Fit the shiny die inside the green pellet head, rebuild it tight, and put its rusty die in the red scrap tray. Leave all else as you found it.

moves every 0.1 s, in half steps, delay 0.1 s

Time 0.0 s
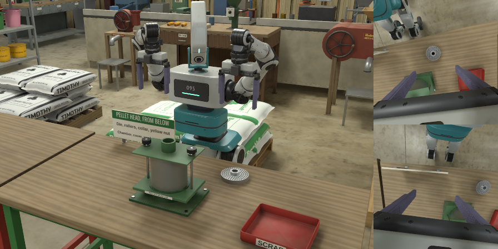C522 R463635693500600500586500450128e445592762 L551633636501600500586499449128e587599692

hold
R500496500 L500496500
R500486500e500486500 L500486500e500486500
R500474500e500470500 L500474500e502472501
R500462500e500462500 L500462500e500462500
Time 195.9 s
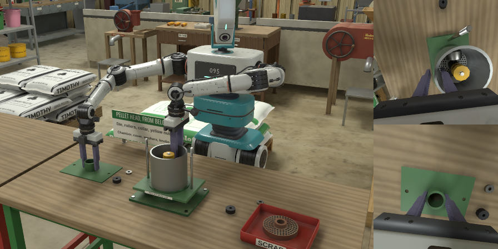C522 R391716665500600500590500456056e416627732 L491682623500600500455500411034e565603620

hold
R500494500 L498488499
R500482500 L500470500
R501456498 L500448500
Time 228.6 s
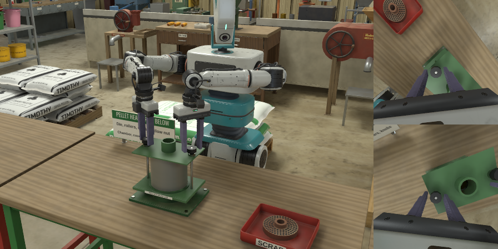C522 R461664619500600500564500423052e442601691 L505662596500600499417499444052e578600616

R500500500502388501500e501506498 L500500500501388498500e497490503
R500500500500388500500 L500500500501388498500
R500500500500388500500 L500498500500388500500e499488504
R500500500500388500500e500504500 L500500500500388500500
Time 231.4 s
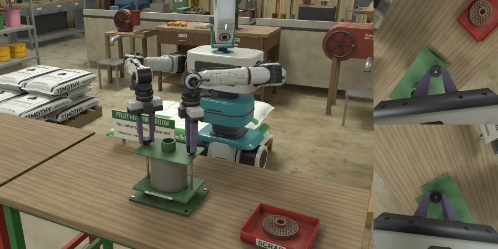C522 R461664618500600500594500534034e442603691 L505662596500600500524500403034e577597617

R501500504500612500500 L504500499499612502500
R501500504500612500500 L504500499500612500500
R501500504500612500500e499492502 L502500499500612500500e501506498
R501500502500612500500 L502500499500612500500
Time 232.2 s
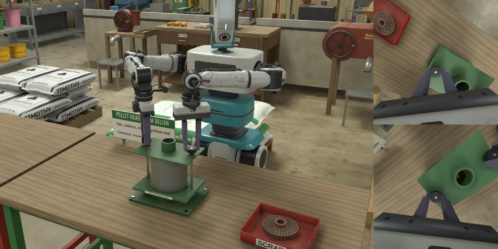C522 R460664618500600500520500402034e442600691 L505662597500600500400500490034e577601616

R504500501500612500500e502488501 L502500499499612502500e502504499
R504500501500612500500 L501500498499612502500
R504500501500610500500 L501500498499612502500
R504500501500604500500 L501500498499604502500e504504499
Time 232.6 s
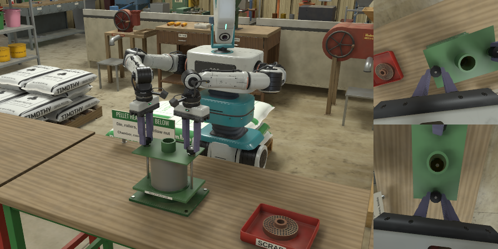C522 R460664619500600500439500421034e443599692 L505663597501600500427501569034e577602616

R502500499500564500500 L501500498499566502500
R502498499500522500500
hold
hold
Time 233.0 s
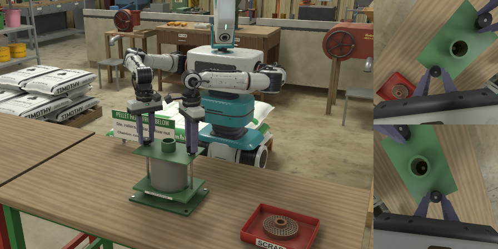C522 R460665619500600500413500451034e443598692 L505663597501600500460501592034e577603616

R502498499500500500518 L501500498501500502518
hold
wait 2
R500500500
hold
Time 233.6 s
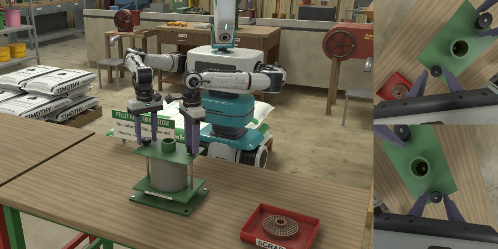C522 R461664618500600500413500451052e443598691 L505662596500600500460500592052e577603616

R498502501500492500500 L499502502500492500500
R500500500500452500500e499498502 L500502500500452500500
R500500500500410500500 L500500500500410500500
R500500500500392500500 L500498500500392500500
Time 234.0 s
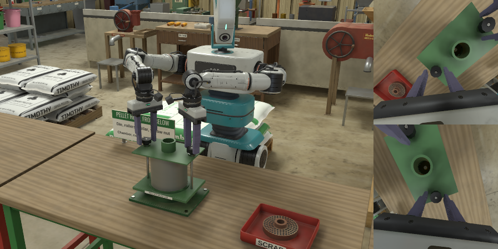C522 R461664619500600500422500437052e443598692 L505663596500600500446500584052e577603616

R500500500500388500500e498506499 L500500500500388500500e502490501
R500500500500388500500 L500500500501388498500
R500500500500388500500 L500498500501388498500
R499502502502388501500e501506498 L499500502500388500500e499490502
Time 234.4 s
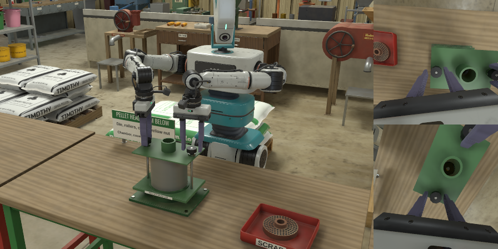C522 R461664618500600499495499400052e442600692 L505663596500600500401500516052e577602616

R498500499502388501500 L500500500500388500500
R500500500500388500500 L500500500500388500500
R500500500500388500500e498504501 L500500500500388500500e499490502
R500500500500388500500 L500500500500388500500
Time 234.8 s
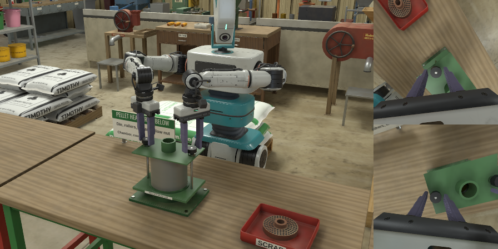C522 R461664618500600500572500430052e442602691 L505663596500600500423500436052e577600616

R500500500499388502500 L500498500502388501500e497486503
R500502500499388502500 L500500500502388501500
R500500500500388500500e501500498 L500500500501388498500
R500500500502388501500 L500500500501388498500
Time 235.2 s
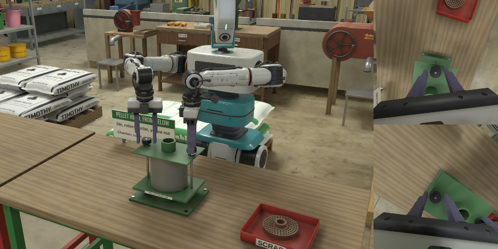C522 R461664619500600500600500509052e442603691 L505663596500600500498500400052e577598617

R500498500500388500500 L500500500500388500500e499488504
R500500500500388500500 L500500500500388500500
R500500500500388500500 L499500502500388500500
R500500500500388500500e500502500 L500500500500388500500e497486503
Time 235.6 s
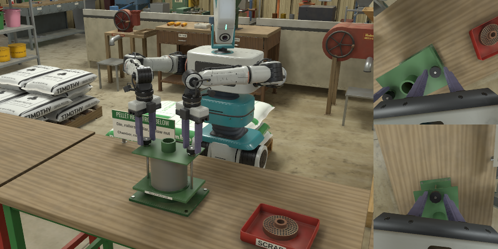C522 R461664619500600500567500574052e442604691 L505663596500600500567500426052e577595618

R500500500500388500500 L501500498502388501500
R500500500500388500500 L500498500502388501500
R500502500500396500460e500502500 L500500500500396500460e498486506
R500500500500436500460 L498500499500436500460
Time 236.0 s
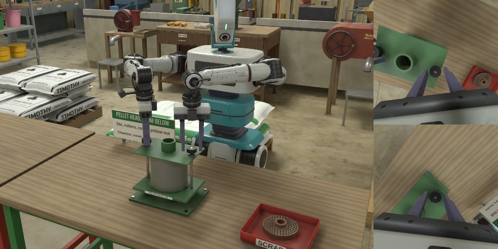C522 R461664619500600500477500597052e442605691 L505663596500600500599500513052e577593618

R500498500500478500460 L499500502500478500460
R500500500500496500460
R500500500500500500490 L501500498500500500460
R500500500499502502490 L502500499500500500490
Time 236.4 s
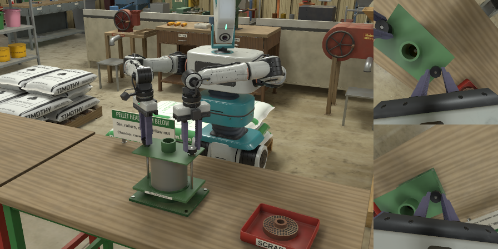C522 R461664619500600500450500587034e442605691 L505663597500600500591500540038e576592619

R500500500500508500490 L502500499500508500490
R500502500500546500500 L501500498500546500490
R500502500500588500500 L501500498500588500500
R500502500500606500500e499494502 L501500498500606500500e503510497
